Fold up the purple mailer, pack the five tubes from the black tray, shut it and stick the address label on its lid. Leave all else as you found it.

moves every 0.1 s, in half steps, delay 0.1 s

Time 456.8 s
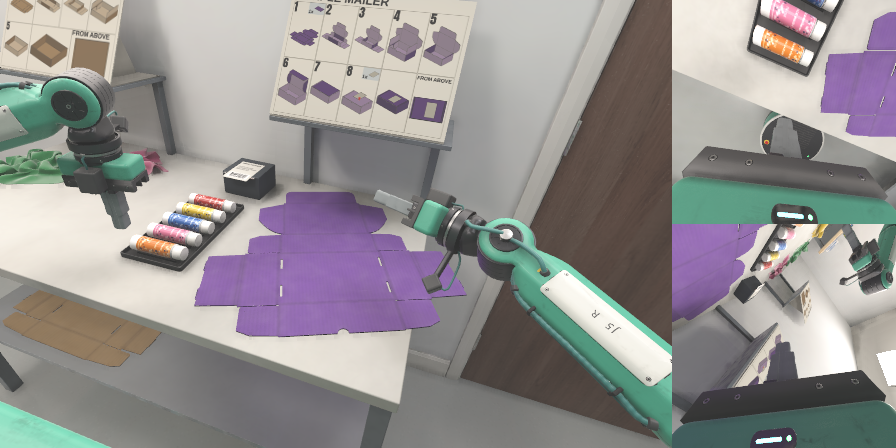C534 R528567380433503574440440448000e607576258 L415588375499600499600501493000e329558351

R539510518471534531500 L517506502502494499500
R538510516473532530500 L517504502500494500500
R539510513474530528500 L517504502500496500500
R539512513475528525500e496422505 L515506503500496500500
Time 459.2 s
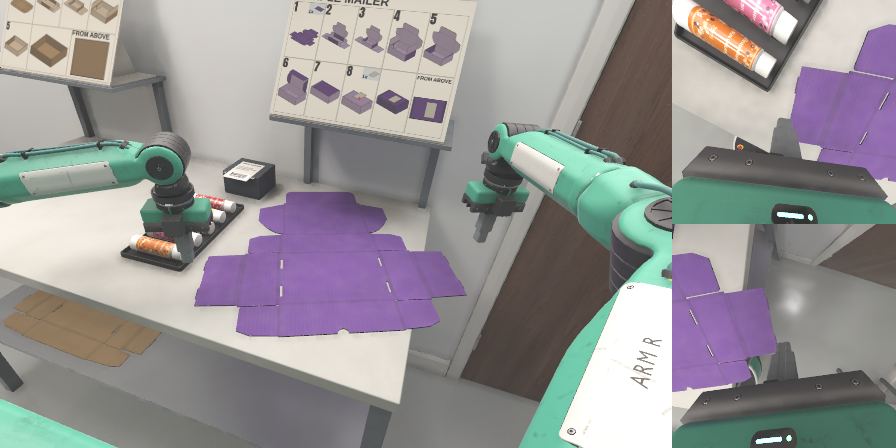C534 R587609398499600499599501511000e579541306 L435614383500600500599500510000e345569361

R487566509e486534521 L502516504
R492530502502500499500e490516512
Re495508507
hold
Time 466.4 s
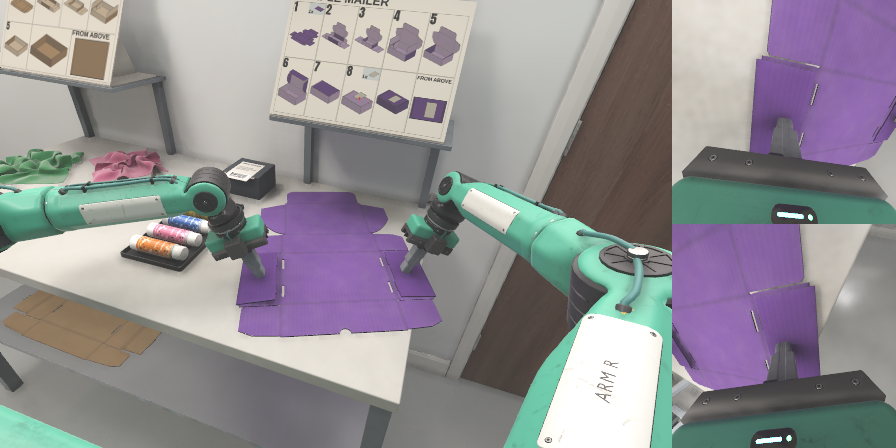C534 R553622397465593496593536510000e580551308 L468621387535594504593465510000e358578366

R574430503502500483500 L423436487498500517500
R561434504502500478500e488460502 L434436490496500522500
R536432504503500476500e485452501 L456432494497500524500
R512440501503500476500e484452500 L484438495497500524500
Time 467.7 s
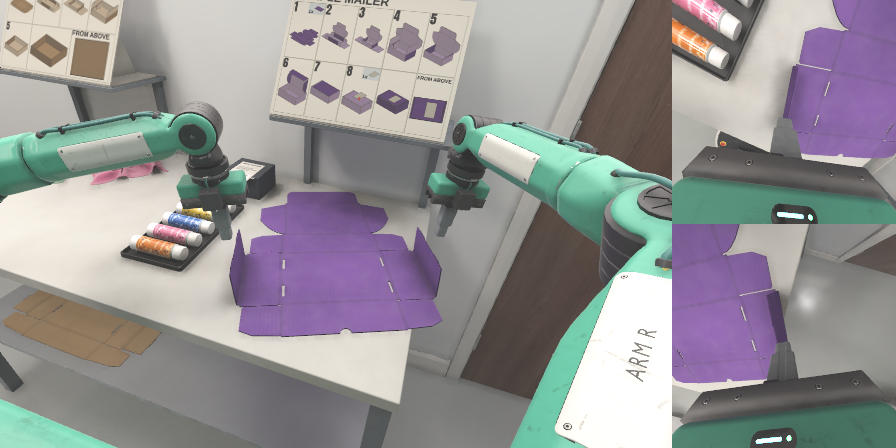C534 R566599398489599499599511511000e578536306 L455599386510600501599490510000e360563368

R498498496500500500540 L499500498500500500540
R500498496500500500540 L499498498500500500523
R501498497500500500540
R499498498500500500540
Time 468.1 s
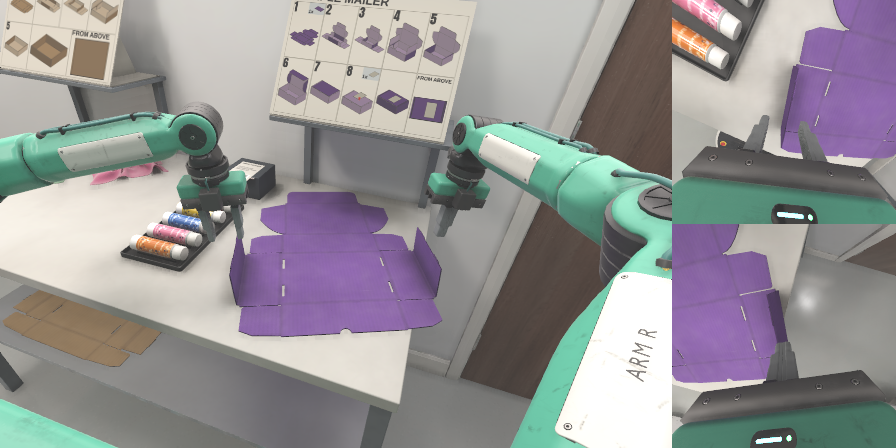C534 R566599398489599499599511511020e578536306 L455599386510600501599490510044e360563368

R499500498500500500523
R499498498
R492504498501500493500 L506506499499500503500
R480512497503500480500 L516518500500500509500
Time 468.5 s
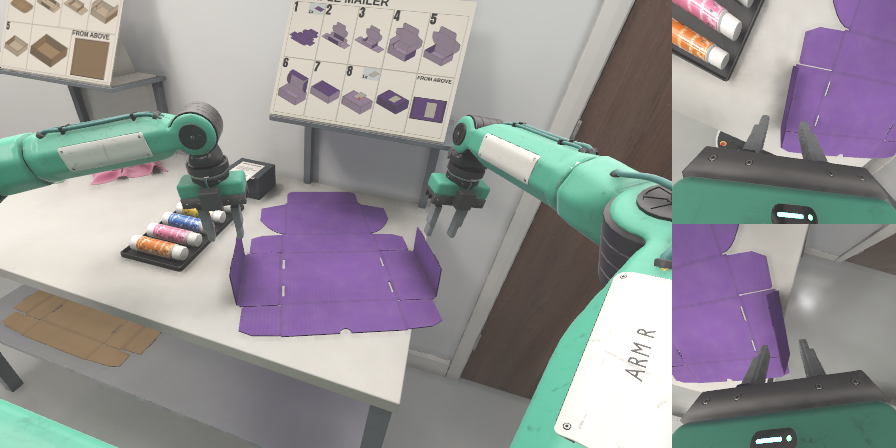C534 R565599398491600499599509511043e577535306 L455599386509600501599491511044e361563368

R478530496503500476500 L519536501498500510500
R485552497501500481500 L514554501499500507500
R492562498502500490500e491520516 L509560500
R496556497e494522514 L504552498
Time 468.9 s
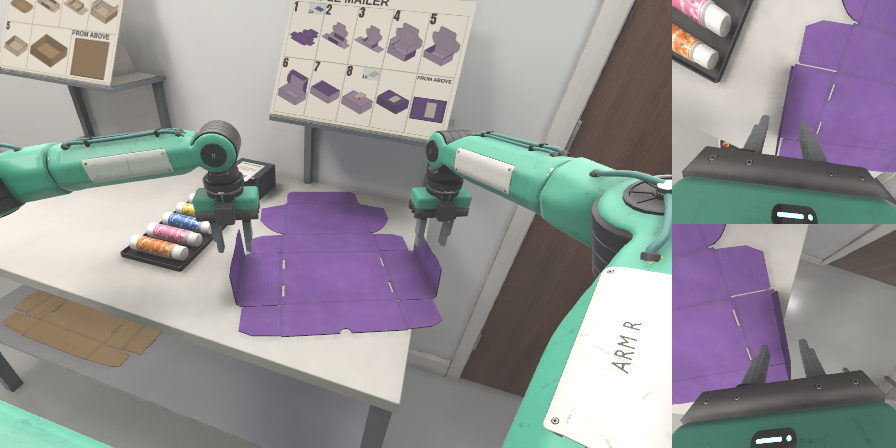C534 R562611398505600500599495511043e576536308 L459611386503600500599497510044e366567369

R501534497 L501532497
R501514497 L501514497
hold
L499498498
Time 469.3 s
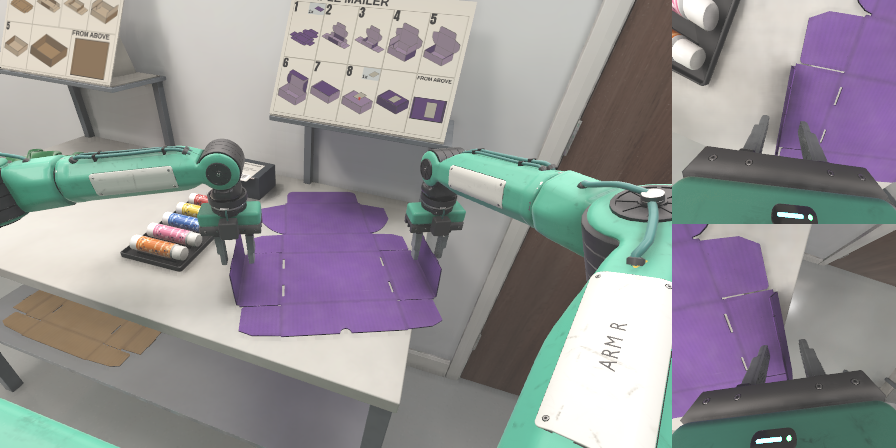C534 R562614398505600501599495511043e576538308 L459614386504600501599496510044e366569369

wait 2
R501498497500500500460 L499498498500500500460
R501498497500500500460 L499498498500500500460
R499498498500500500466 L499498498500500500466
hold
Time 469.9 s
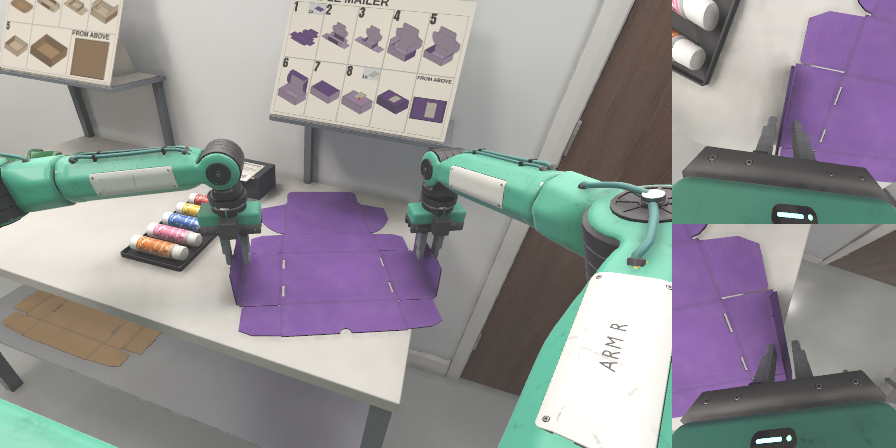C534 R563614398505600501599495511003e576538308 L459614386503600500599497510003e366569369

hold
R496498497500500500500
R495498496
R492498484500504500500 L493498499500504500500
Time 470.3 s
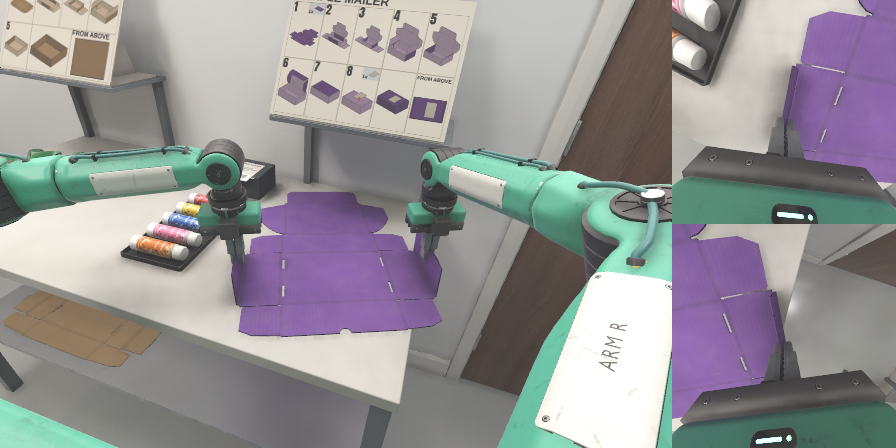C534 R563614398506600501599494511002e576538308 L459614386503600500599497510002e366569369

R486498469500508500500 L487498500499508498500
R479498452499512503500 L478498501501512497500
R472498443499516503500e522484473 L472498503501516497500
R468498436499518503500e521478471 L471498504500518500500
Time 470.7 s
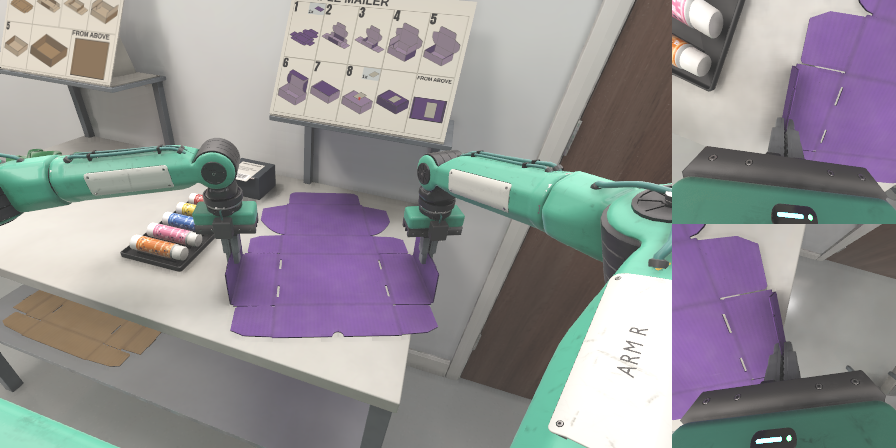C534 R559614390506600500600494503002e580534303 L455614387503600500600497503002e362569368

R465498435499518503500 L471498504500518500500
R465498435501518502500 L472500503500518500500
R465498435501518502500 L472500503501518497500
R463498436499518503500e512484476 L474498502499518498500
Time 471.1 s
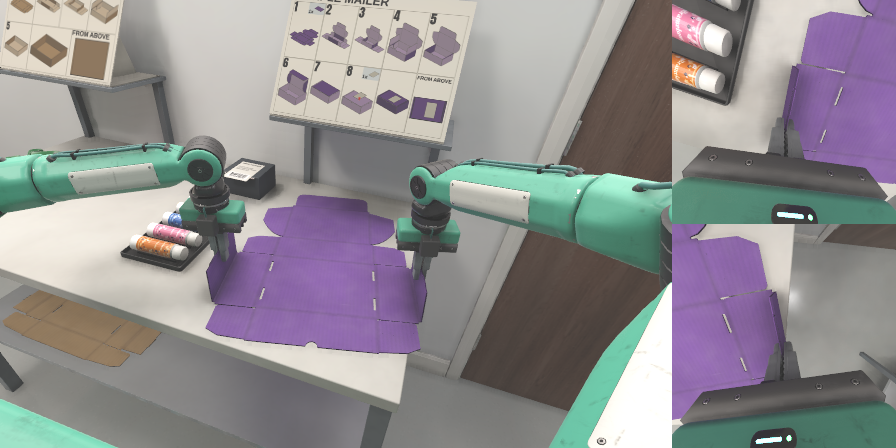C534 R552614377506600500599494488002e585530295 L449614388502600500599497489002e356569366

R462498437499518503500e511486478 L474498502500518500500
R462498437501518502500e520506478 L477500503500518500500
R463498438501518502500e521514480 L479500502499518498500
R468500449499514503500 L485500501499514498500
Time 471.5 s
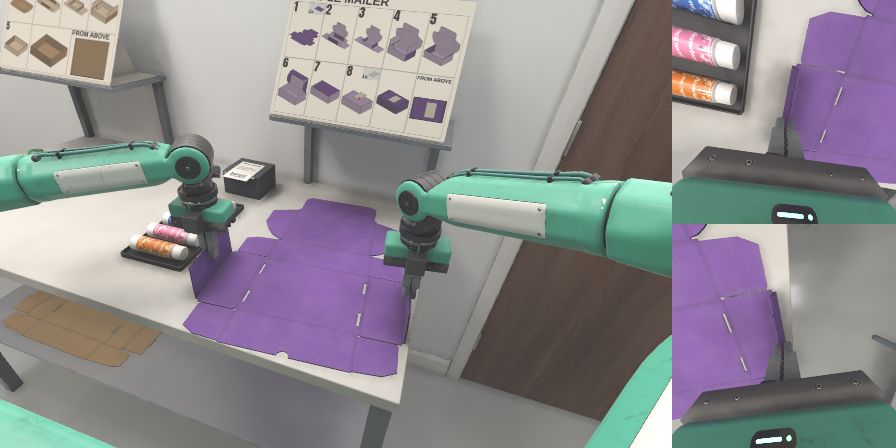C534 R544614363506600499596494474002e589528290 L443614389503600499597497475002e352569364

R477498465499510503500 L488498499500510500500
R485498481
L499498498
R499498498500500500500 L502498499501500497500
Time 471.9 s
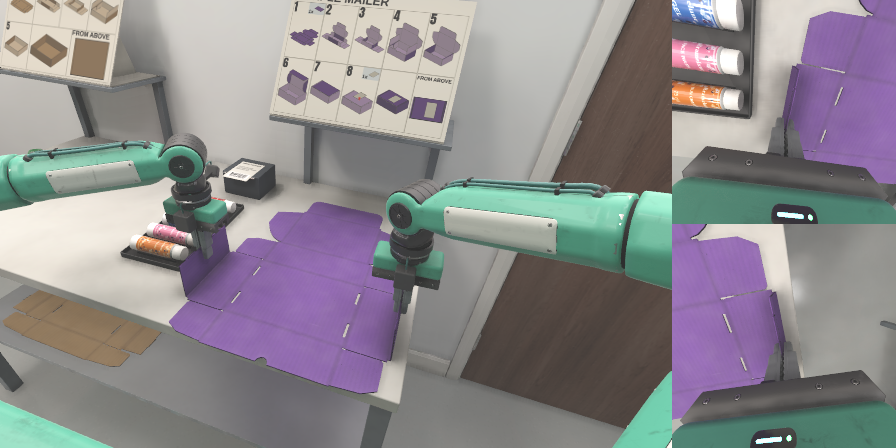C534 R540614357505600498595495468002e589528288 L441614390502600499595498468002e351569364

hold
hold
R500498500501500502515 L501500497500500500515
R500498500501500502512 L501500497500500500512
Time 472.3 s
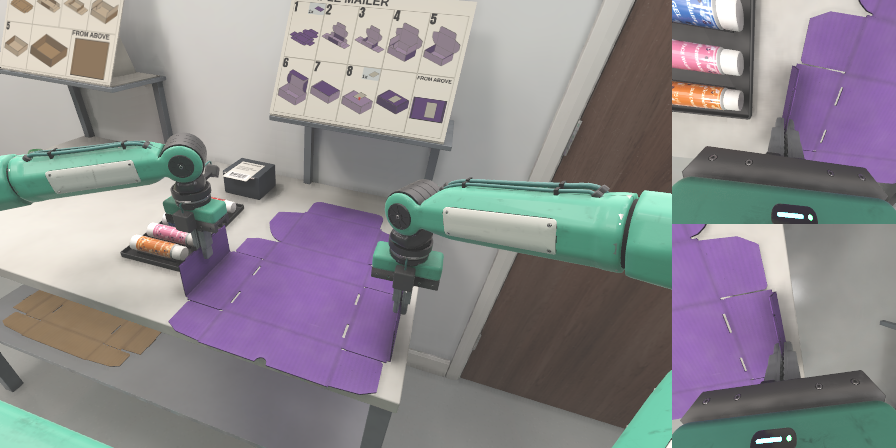C534 R540614357506600498595494468002e589528288 L441614390503600499595497468003e351569364

hold
hold
R499494498 L499492498
R496468497 L497468499
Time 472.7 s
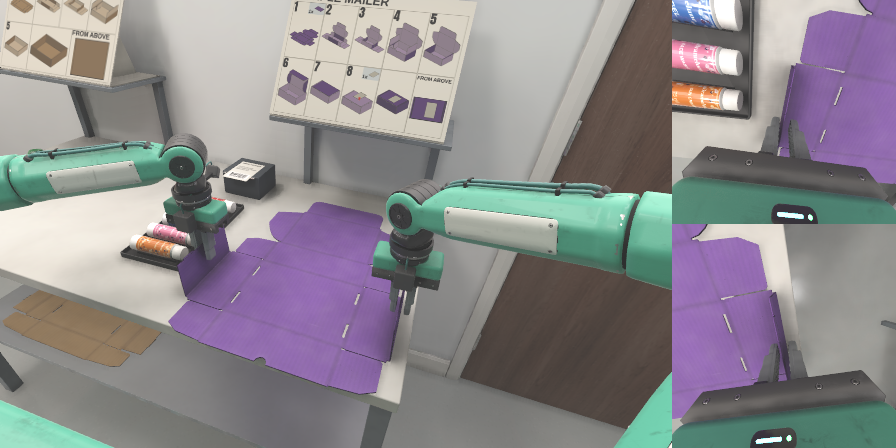C534 R540614357505600499595495468014e590528288 L441614389503600499595497468014e351569364

R499442503 L498442505e505470504
R510432527 L507432530
R522440558499500503500 L517440561501500502500
R536468585501500506500e477506537 L527466588
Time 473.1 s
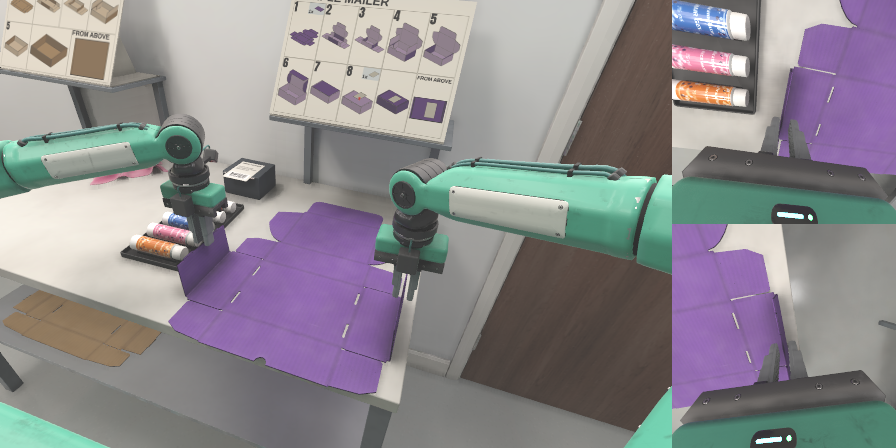C534 R541602361505600499595495468014e588525288 L442603394503600499595497468014e355563366

R543498597501500506500e472518549 L530496602502500504500
R540532588502500504500e474534553 L527532592
R530558568504500503500e479546550 L522558570504500503500
R515570537e489548535 L512572539
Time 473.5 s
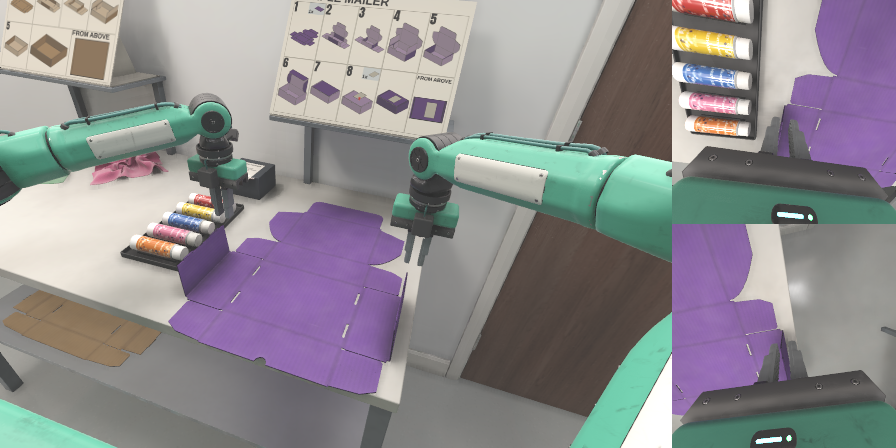C534 R550605381500600499595499468014e583531298 L448605415501600499595499468014e368563370

R507566512e494538523 L503566514
R500542500 L499540503
L499514498
L500500496500500500500
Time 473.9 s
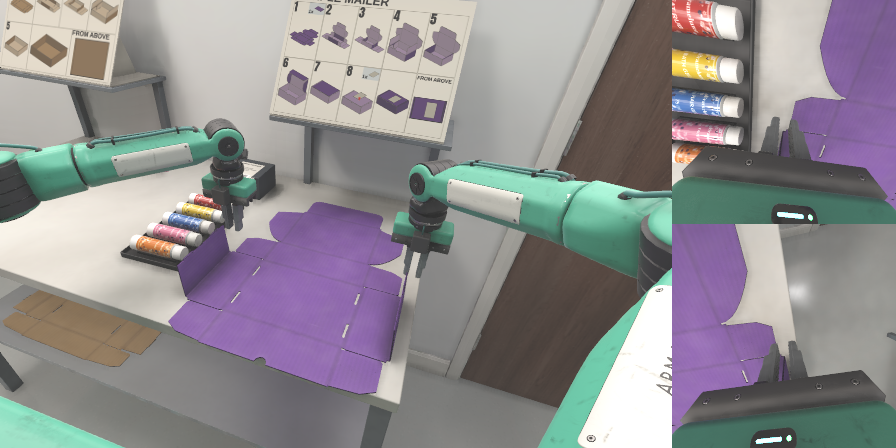C534 R551616384500600500595500468014e583535300 L449616418500600500595500468014e369567370

hold
R499502498500500500486 L500500500500500500486
R500512500 L500512500
R502524499 L497524499
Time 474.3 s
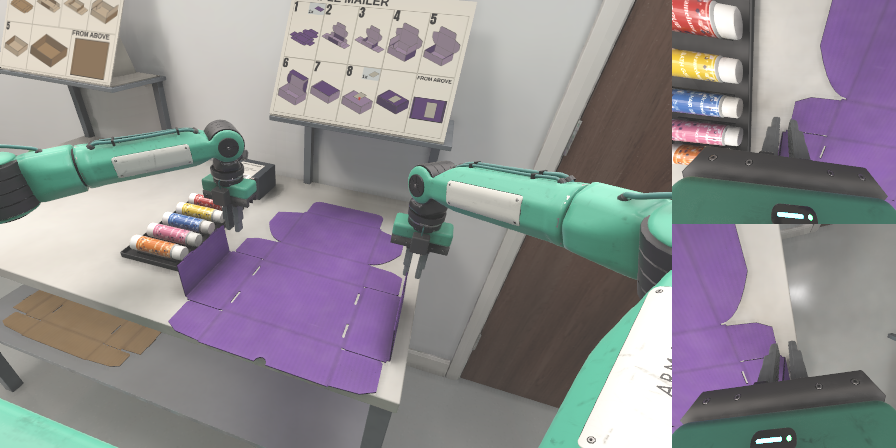C534 R551617384500600500595500468000e583536301 L449617418500600500595500468000e369568370

R502538499 L498536501
R502544499 L499542503
R502540499 L498538501
R501530497e496516509 L497530499
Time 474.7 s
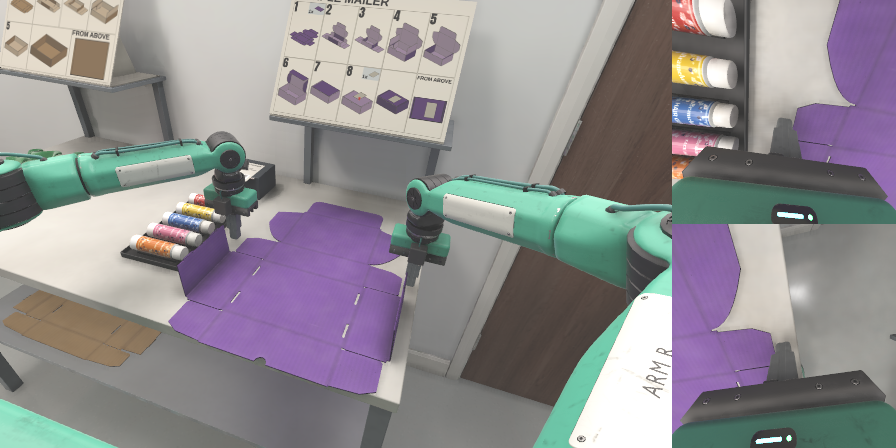C534 R552625384500600500595500468000e583541302 L449625419500600500595500468000e369572370

R499516498e492508511 L499514498
hold
hold
hold
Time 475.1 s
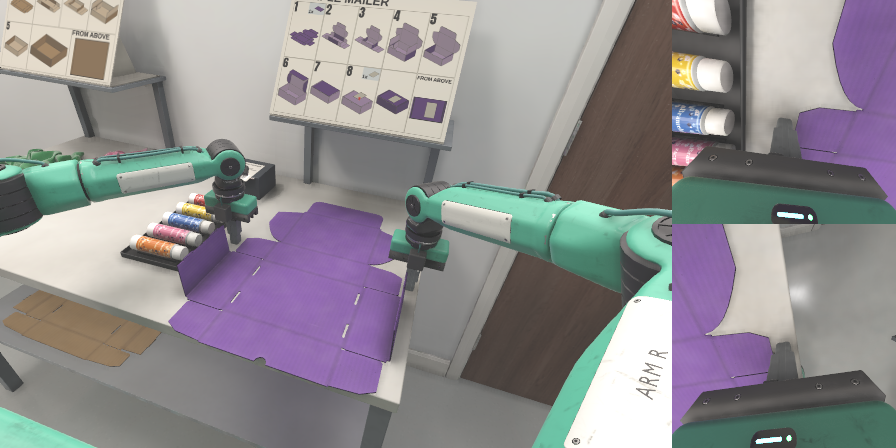C534 R552626384500600500595500468000e582541303 L449627419500600501595500468000e370573370

R495510498 L505506497
R491502500 L509502495
R485502501 L515500494
R481500503 L515500494
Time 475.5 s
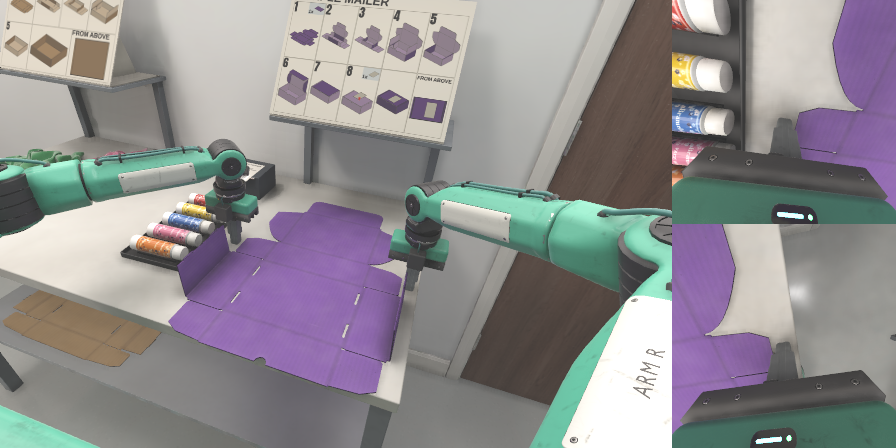C534 R551626385501600500595499468000e582541303 L450627419500600500595500468000e371573370

R481500503 L512500493
R486500503 L512500493
hold
L511500494499502498500
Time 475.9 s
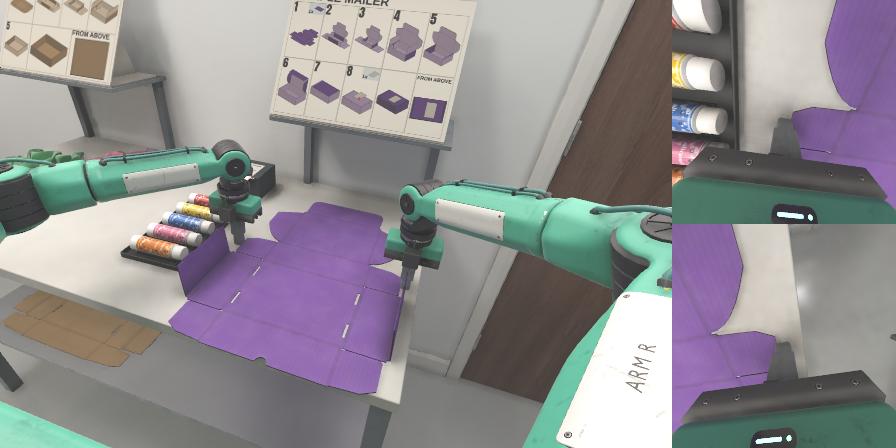C534 R550626385501600499595499468000e581541304 L451627418499600500595501468000e372573370

hold
R488502502
R488500502
R489490501 L506500494
R489476501503500505500 L504500495
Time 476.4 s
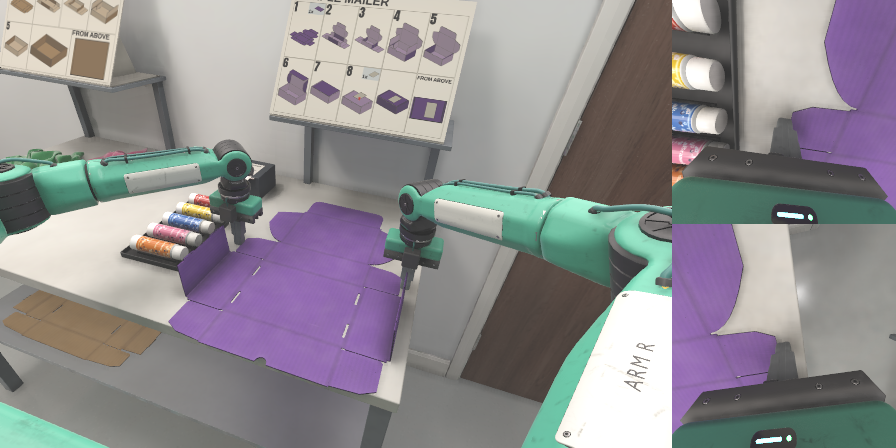C534 R550626385502600499595498468000e581540304 L451627418498600500595502468000e372573370

R483458502504500512500
R476448506505500518500e506490490
R466448509507500521500
R455456513509500525500
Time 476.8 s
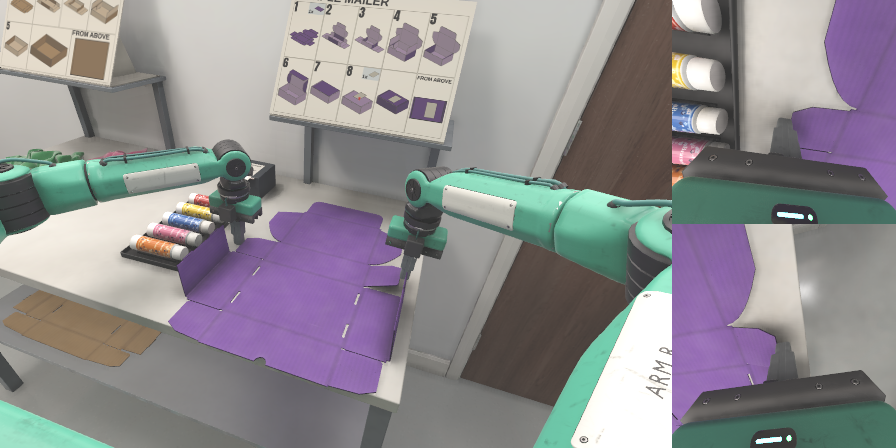C534 R547616386492600502594508467000e583538301 L451627418499600500595501468000e371573370

R444470514509500525500
R435486519509498525500
R436496521509500525500e494522514
R439504517508500523500e492524515
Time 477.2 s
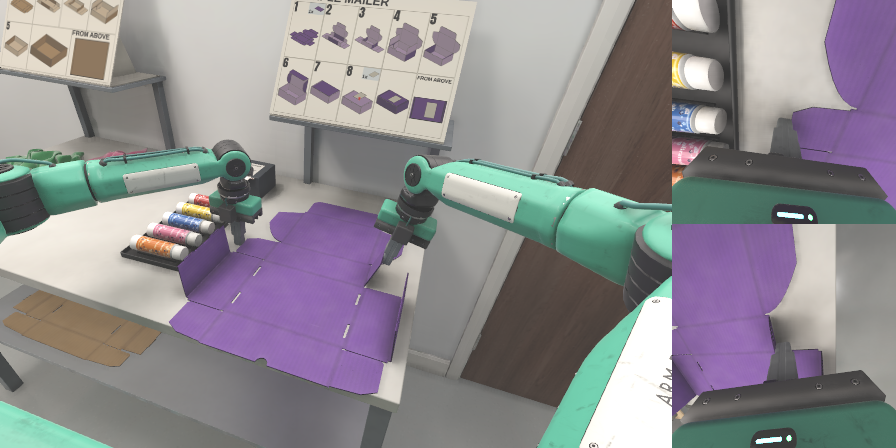C534 R533612391473596509591529469000e583541302 L451627418499600500595501468000e372573370

R440514516506500520500e490528519 Le504496503
R447526515506500515500
R453532514
R460538510502500504500
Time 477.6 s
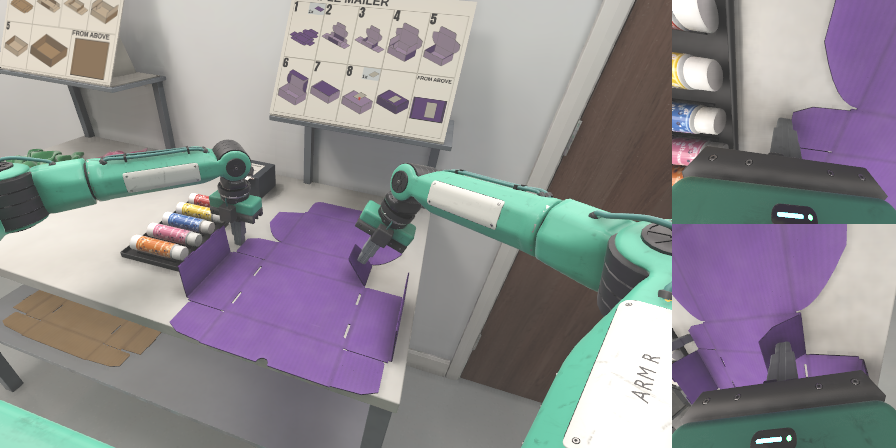C534 R523617394465593512588537470000e581546306 L452627418499600500595500468000e372572370

R472540508
R484538504
R493528499 L505500497
R497520499 L507498496
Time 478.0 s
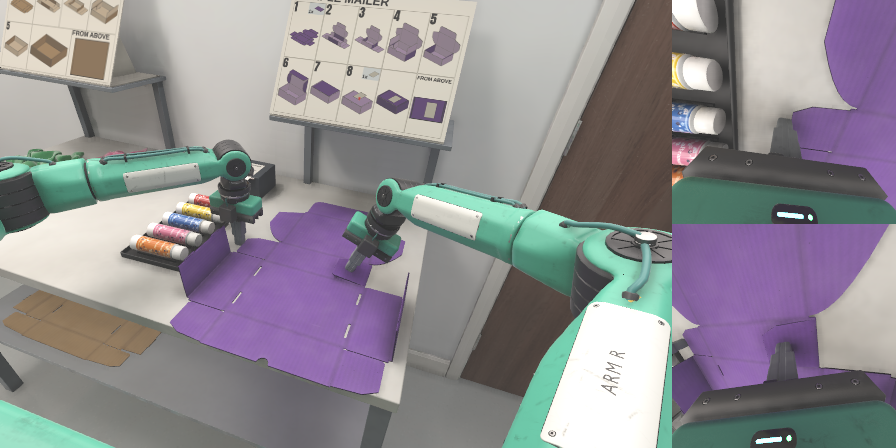C534 R519624396465593513588538470000e579550308 L452627418499600500595501468000e372572370

R497520499 L509488495
L511476494
L517460493497500490500
L523452492495500482500
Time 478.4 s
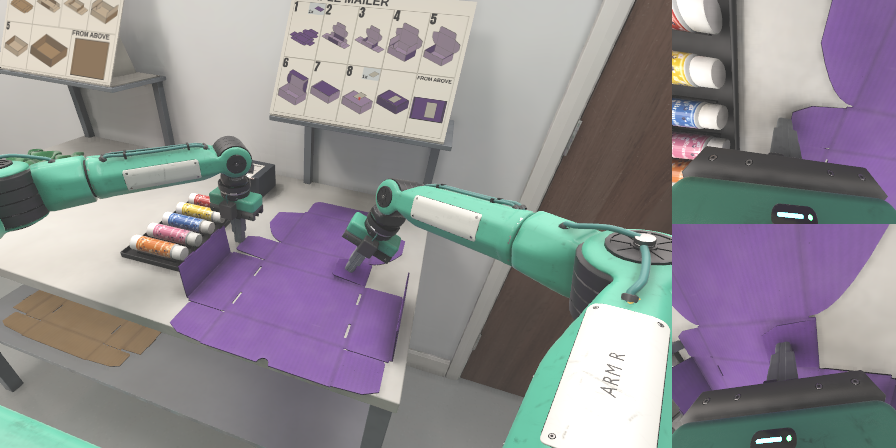C534 R519624396465593512588538470000e579550308 L452622418501600499595499468000e372570370

L534452487493502479500
L543456484492502477500
L557470479491502475500
L565486477491502475500
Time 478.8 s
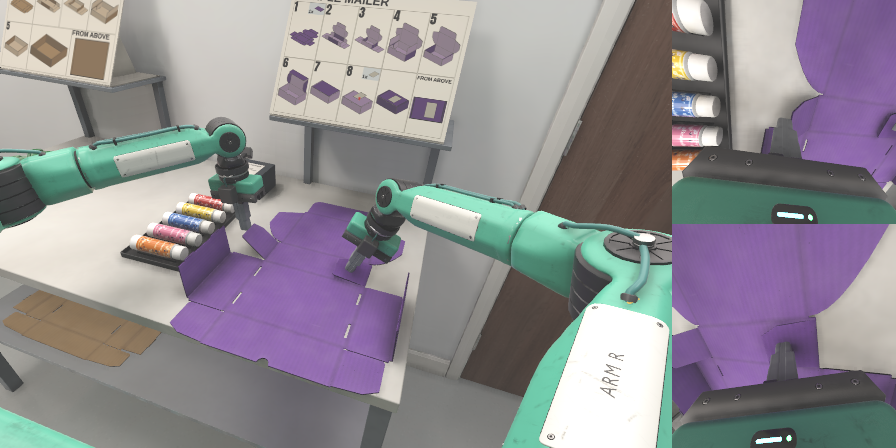C534 R519624396465593512588537470000e579550309 L460613415517598494593482468000e372570371

L564498479492500477500e519520501
L560504481492500477500e519518501
L558516481494500480500
L553526481494500485500
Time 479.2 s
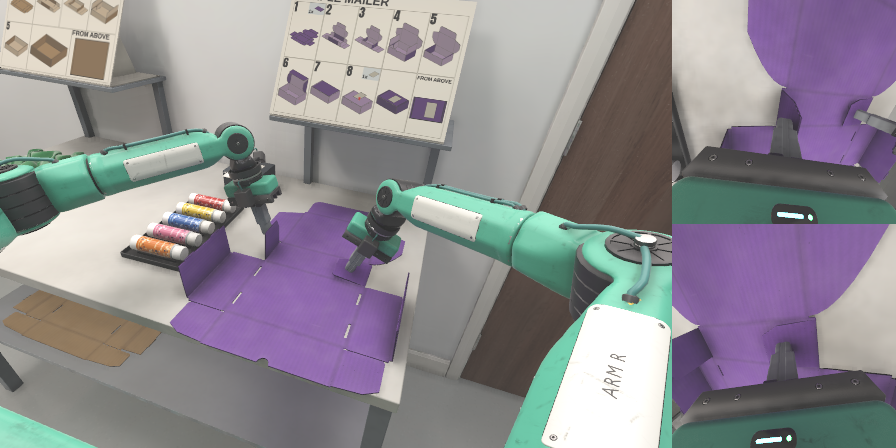C534 R519624396464593512588538470000e579550308 L474614410532594489589466470000e376575371

L546534484498500492500
L537540489
L527540490
L517538493
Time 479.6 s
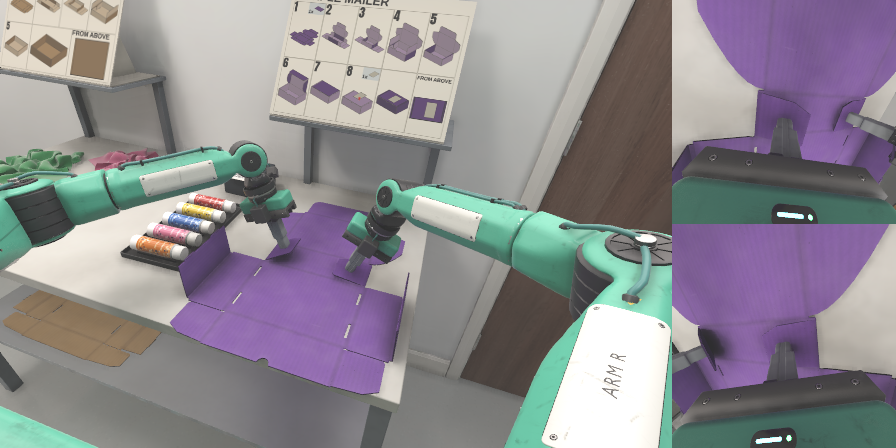C534 R519624396464593512588538470000e579550309 L482622407535593488588463470000e381580370

L507524496
R499514498499500498500 L500504500
R512482493498500496500e499482498 L486476503499500503500
R530446488496500493500e506458486 L467446511502500508500
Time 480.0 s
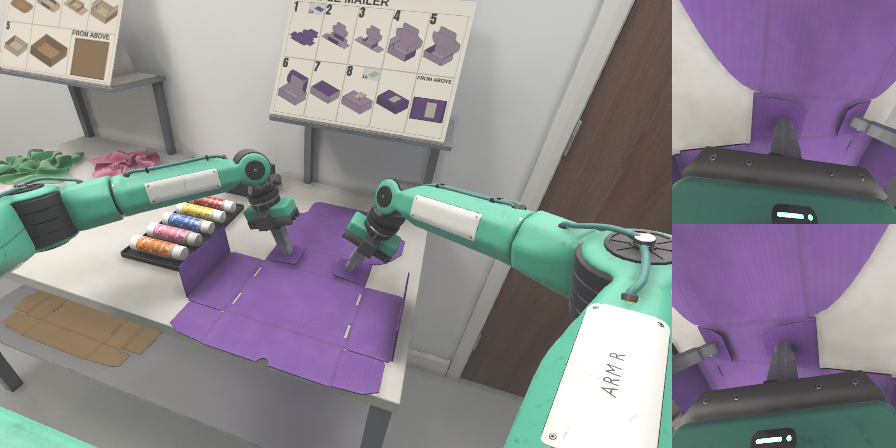C534 R520623395465593511588536470000e578549308 L482623408534593488588464470000e381580370

R557426479496500488500 L441430518504500512500
R572428466495500482500 L422432515506500515500e464452501
R577434445493500479500 L406434503507500521500e453448498
R566434424492500477500 L399434481508500523500e444450493
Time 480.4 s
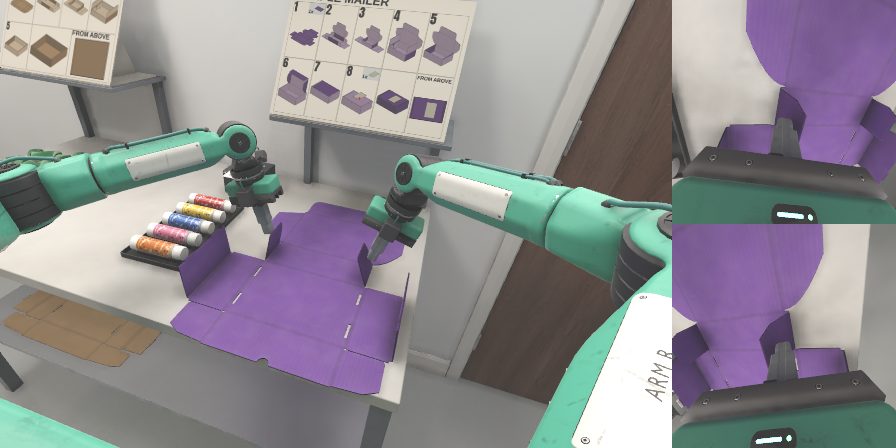C534 R534608388476597508592525469000e584537300 L466609411523597492592475469000e372570371

R537452396494500480500 L407452441506500520500e428470484
R507474378494500485500 L421476406505500513500e422486478
R492490370496500488500 L428490391503500510500e422494473
R488494371495500491500e536482431 L431494387501500511500
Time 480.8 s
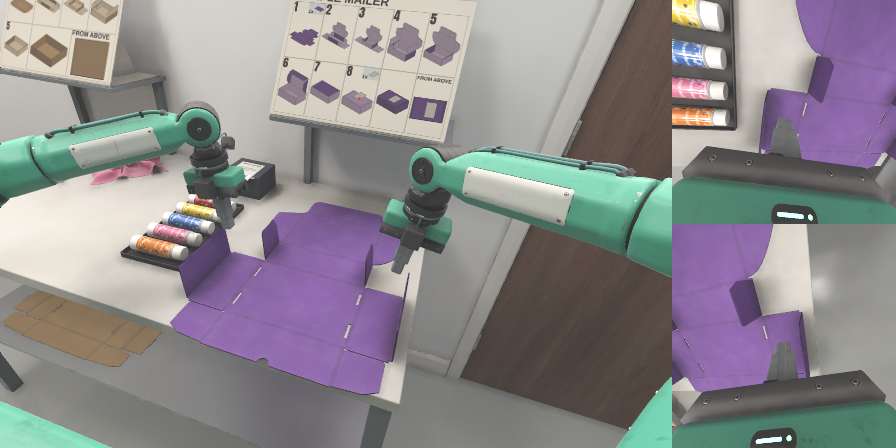C534 R538601364488599505594513468000e592529284 L448602394513599497594487468000e355565366

R487496369495500491500e532482433 L432496385501500511500
R488498371495500491500e529486435 L435500387502500508500
R488524384495500491500e522504452 L442526400500500509500
R491550407494500489500e515512476 L452550419501500511500
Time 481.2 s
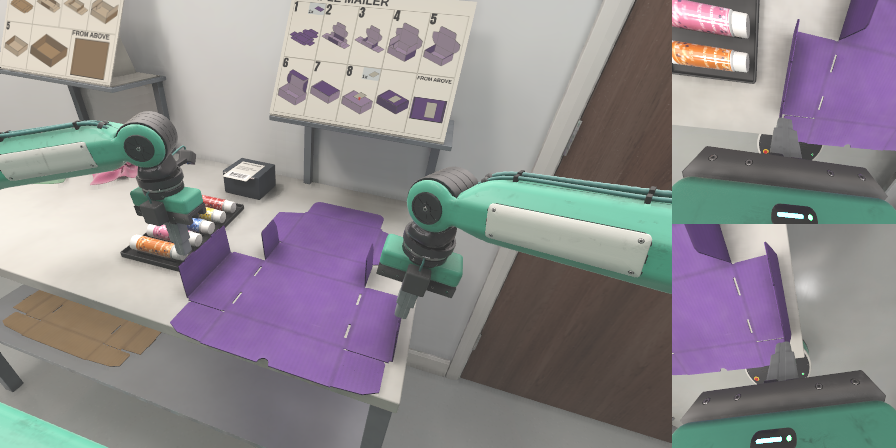C534 R535603337494600503594506468000e599527269 L434603371506600499595494468000e340564359

R497568447495500491500e503514505 L473568453501502511500
R500570482496500493500e496518527 L490570485500500509500
R501544497 L499546498e508528502
R499514498
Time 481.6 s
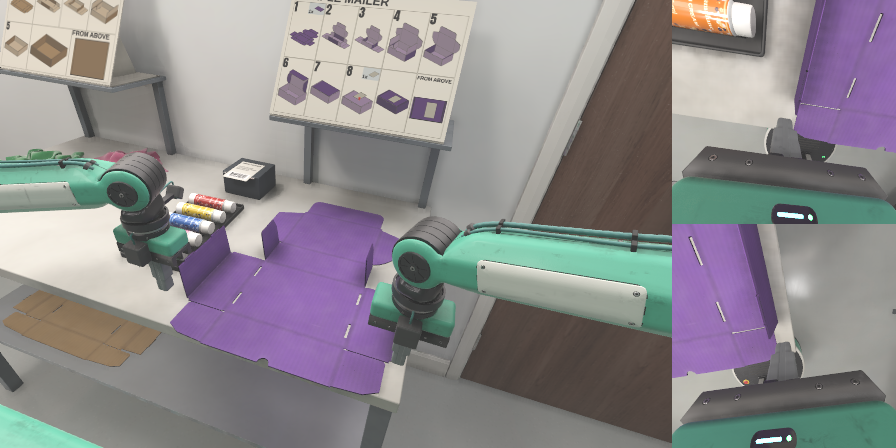C534 R534616331500600500595500467000e599530272 L430616366500600500595500468000e338569357

hold
hold
R501512497500498500500 L503512496
R501528497 L505528493
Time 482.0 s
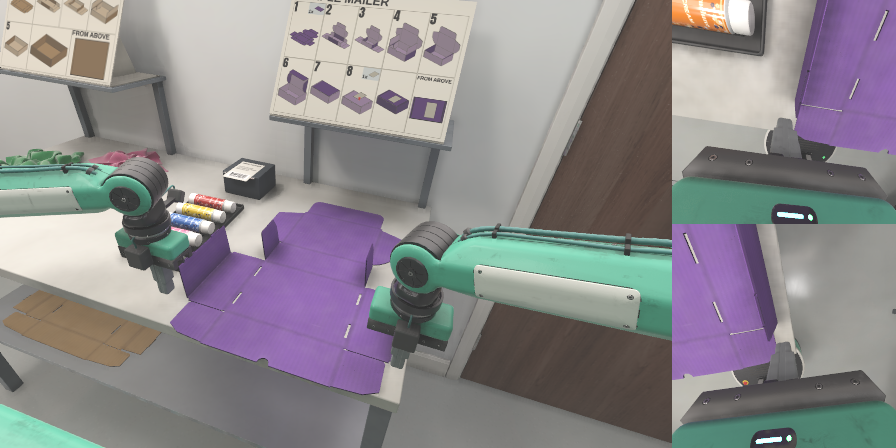C534 R534617330500600500595500468000e599530272 L430617365500600500595500468000e338570357

R501540497 L508540489
R500544496500498500500e501530515 L509542486
R498536496e506534511 L506534490
R497520499e503530510 L504522495
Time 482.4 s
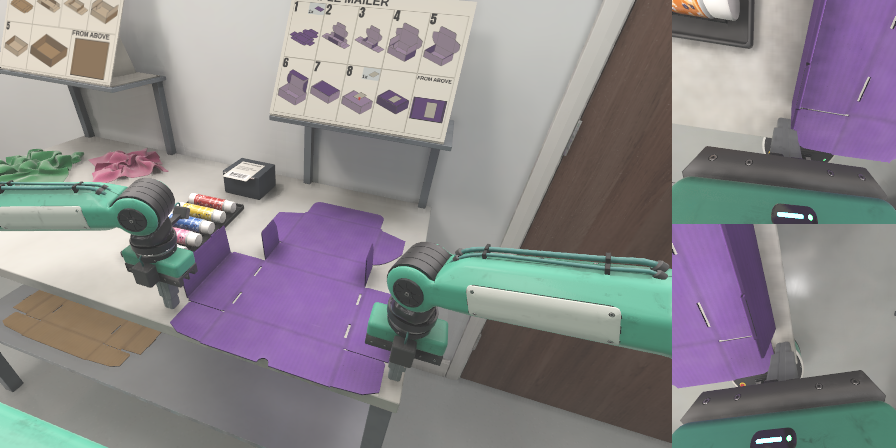C534 R534626330500600500595500469000e600536274 L432626363500600500595500468000e339574357

R494508501 L505508497
R489504501 L509502495
R486504503 L512502493
R483502502 L512502496
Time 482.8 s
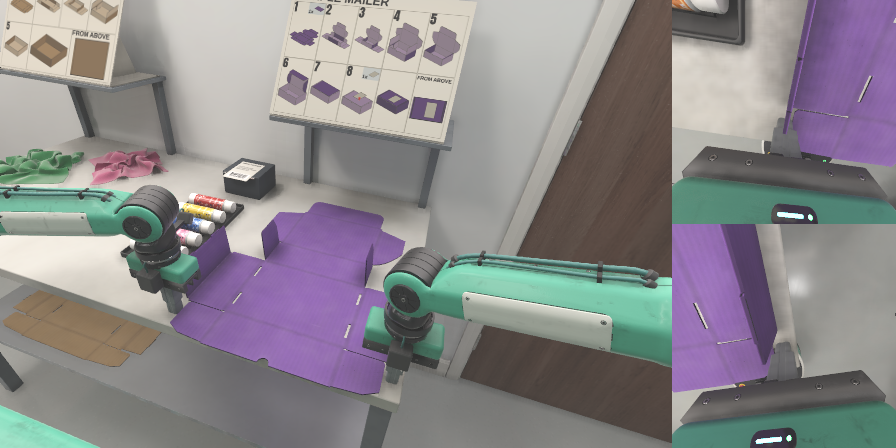C534 R533626330500600500595500469000e599538276 L434627363500600500595500468000e341575358

R486490503 L507502496
R488476502 L504500498
R484460504505500509500
R476450506507500517500
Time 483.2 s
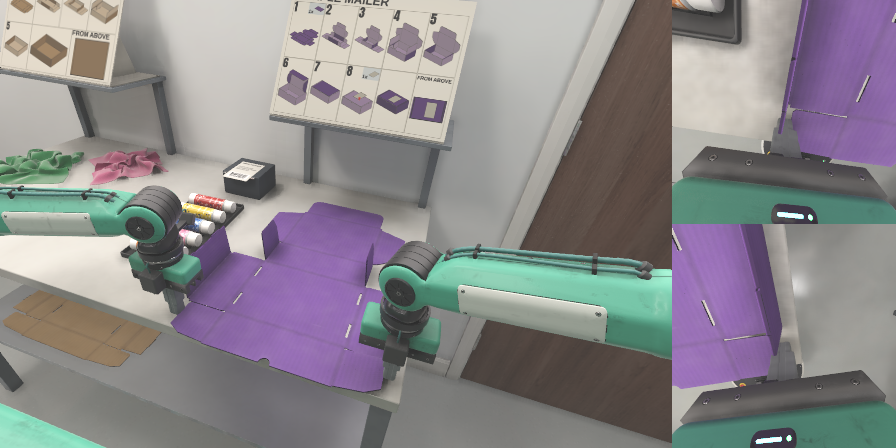C534 R532622331499600500595501469000e599536275 L434627363499600500595501468000e342575359

R466450509507500521500
R456456512508500523500
R445470516509500525500e502502499
R435484519507500526500e498504513
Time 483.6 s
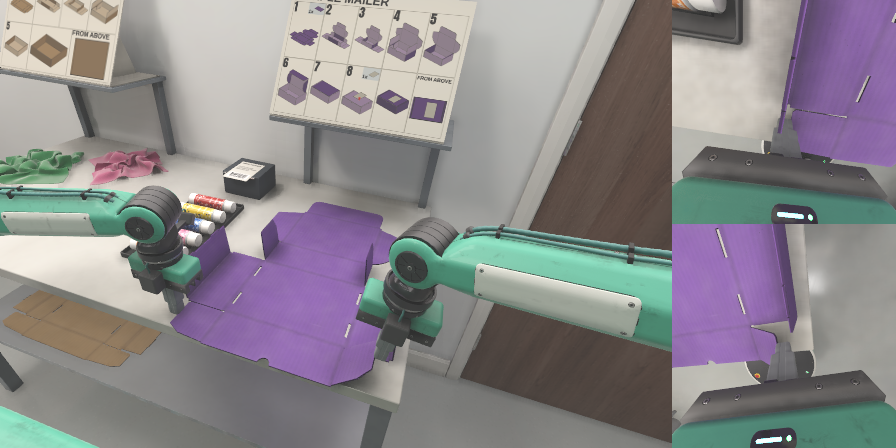C534 R524612333484599505594517469000e601536272 L434627363499600500595501468000e342575359

R432502521509500525500e493514524
R437506518508500523500e494522526
R442516515507500521500e491522530
R447524515506500515500
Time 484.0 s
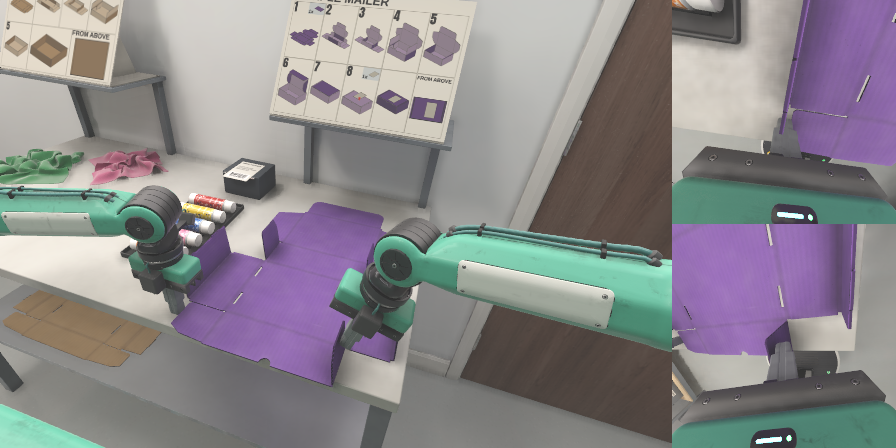C534 R511614338468594510589533470000e599539278 L434627362500600500595500468000e342575359

R452532512505500509500
R460538510
R472540506
R481538503
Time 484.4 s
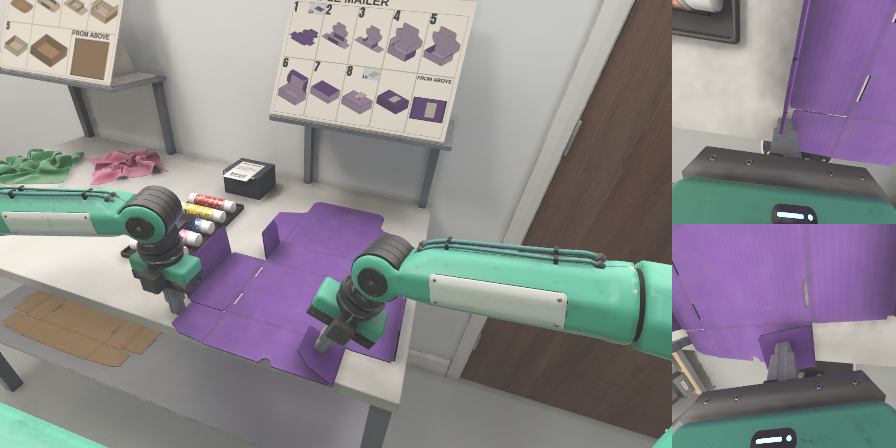C534 R502622341465593512588537471000e595543286 L434627362500600500595500468000e342575359

R491528500 L505500497
R497522499 L507498496
R497522499 L509490495
L512476496
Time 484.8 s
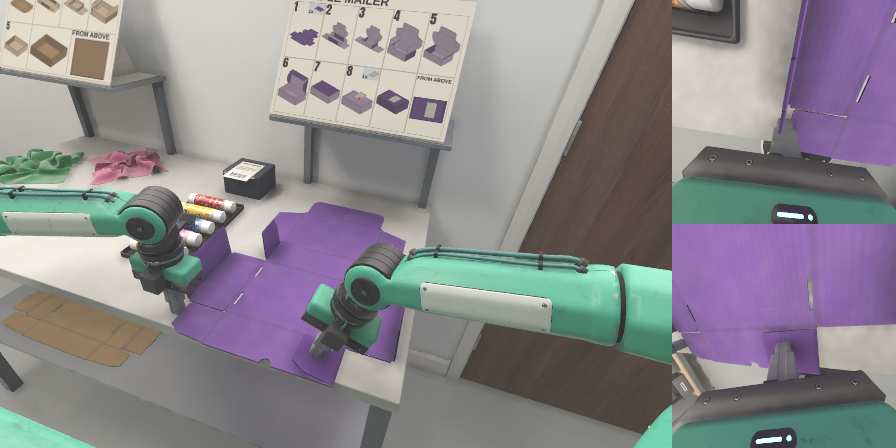C534 R502624341465593512588537471000e595544287 L435625362499600500595501468000e343574359

R497522499498500501500 L515460494497500490500
L523450492495500482500
L533452489495500478500
L544456485494502476500
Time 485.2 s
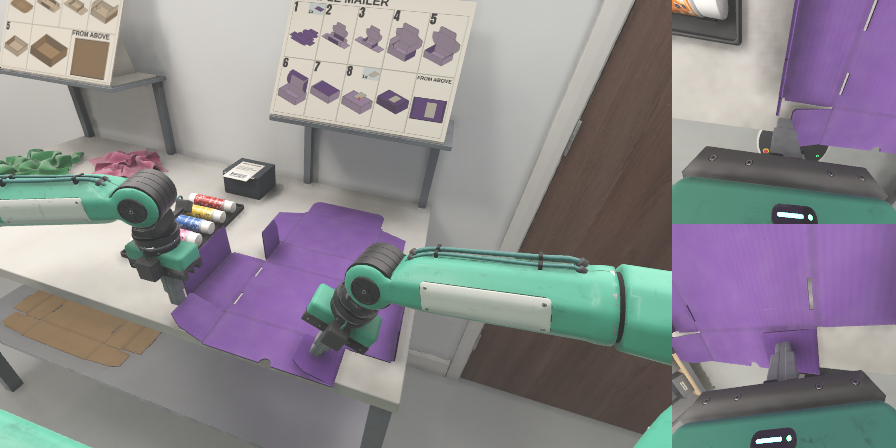C534 R502624341465593512588537471000e595544287 L438617361508600498595492469000e341572359

L556468482491502475500
L565484477491502475500e514508509
L566500479491500475500
L562506480494500476500
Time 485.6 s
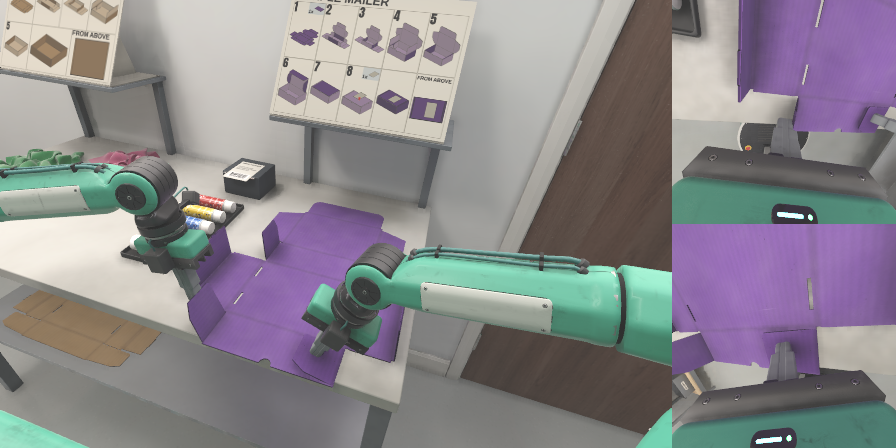C534 R502624341464593512588538471000e595544287 L450612357525597491592474470000e345574360

L558516481494500480500
L554524482496500484500
L547532486497500490500
L538538486
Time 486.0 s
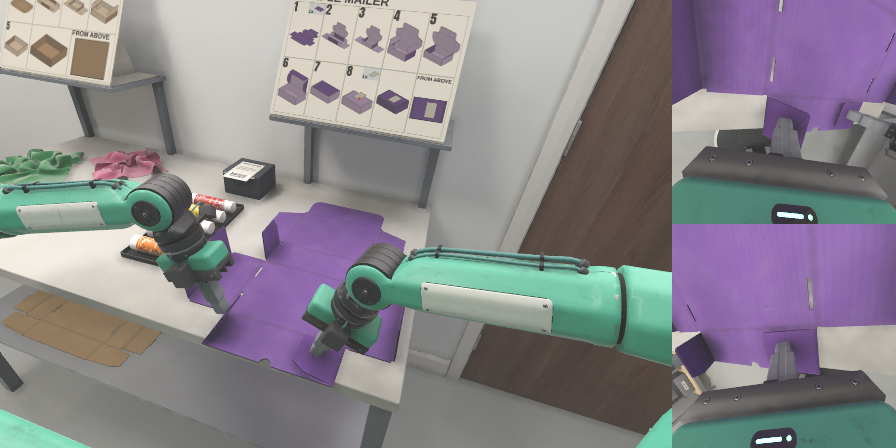C534 R502624341464593512588538471000e595544287 L462618353535593488588463471000e351580362

L527540490
L515538494
L506524499
R499516498499500498500 L500504500
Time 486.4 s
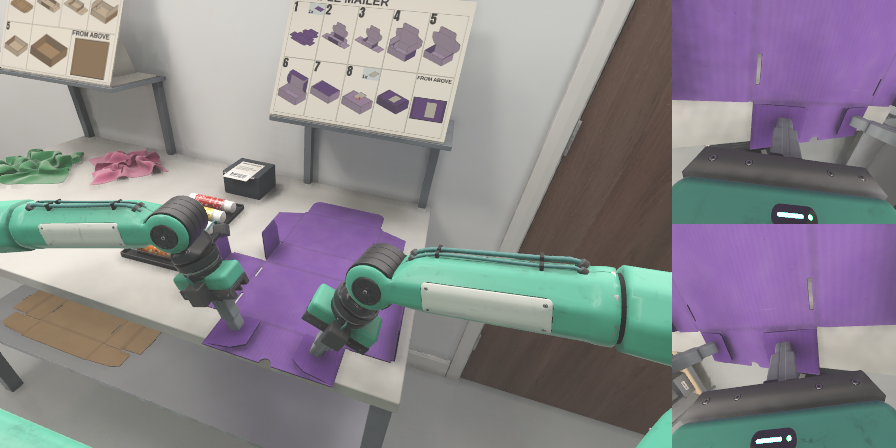C534 R502624341464593512588538471000e595544287 L465624352536593488588463471000e354584363

R513484495497500495500e501482493 L487476505500500504500
R530448488495500491500e508464473 L467446511502500508500
R555428480498500488500e518460449 L442432515504500512500
R572432469496500484500e523464440 L427434521507502517500
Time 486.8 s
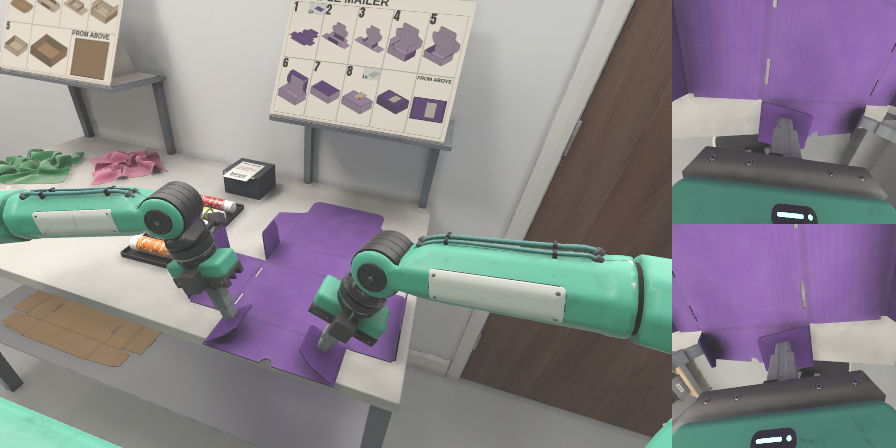C534 R508615339470595510590532470000e597538281 L459615355531595490590468470000e350578363

R570438453491500475500 L438426542511508526500
R554444440490500469500 L461420559513520534500
R503466433490500469500 L498440551512540527500
R456492435490500473500 L529470532510560515500e567466528
